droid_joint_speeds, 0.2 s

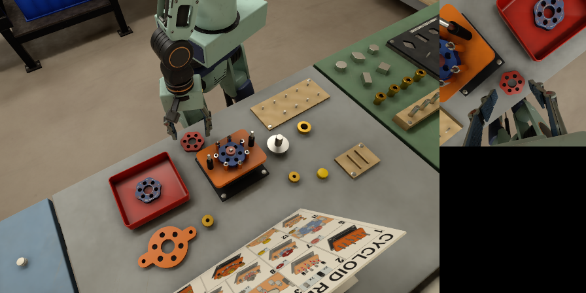R joints 32 28 -31 142 47 19 -65, 177 -261 48, 0 -1 -100, -65 -76 0, 81. Torso joints 422. Base. Camera 566 -515 682, -39 36 -85, 73 69 -4

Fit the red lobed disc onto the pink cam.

[0.16, 0.08, 0.17, -0.01, 0.13, -0.09, -0.12, 0.41, 0.000, 0.000, 0.000, 0.00]
